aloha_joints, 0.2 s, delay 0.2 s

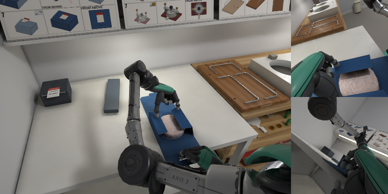R joints 68 2 -112 104 -47 -61 103, 329 281 811, 50 65 -58, 35 46 82, 18, tips 17 24 106, 17 70 108, 6 43 74, -10 40 66, -21 39 60. L joints 61 50 -29 77 100 -101 -44, 516 291 888, -32 -12 -94, -35 94 -1, 61, tips 15 8 123, 16 -93 127, 6 -44 75, -10 -41 66, -22 -39 60. Torso joints 177. Base. Camera -9 464 1406, 76 -11 -63, -14 -99 0
[1.071, 0.872, -0.502, 1.340, 1.750, -1.764, -0.768, 0.64, 0.015, 0.008, 0.123, 0.016, -0.093, 0.127, 0.006, -0.044, 0.075, -0.010, -0.041, 0.066, -0.022, -0.039, 0.060, 1.194, 0.042, -1.949, 1.822, -0.822, -1.059, 1.794, 0.19, 0.017, 0.024, 0.106, 0.017, 0.070, 0.108, 0.006, 0.043, 0.074, -0.010, 0.040, 0.066, -0.021, 0.039, 0.060, 0.177, 0.000, 0.000, 0.000]

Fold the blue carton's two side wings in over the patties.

[1.070, 0.871, -0.502, 1.339, 1.751, -1.765, -0.770, 0.63, 0.015, 0.007, 0.123, 0.016, -0.094, 0.127, 0.006, -0.044, 0.075, -0.010, -0.041, 0.067, -0.021, -0.040, 0.060, 1.194, 0.042, -1.949, 1.821, -0.822, -1.058, 1.794, 0.19, 0.017, 0.023, 0.106, 0.017, 0.070, 0.108, 0.006, 0.043, 0.075, -0.010, 0.040, 0.066, -0.021, 0.039, 0.060, 0.176, 0.000, 0.000, 0.000]
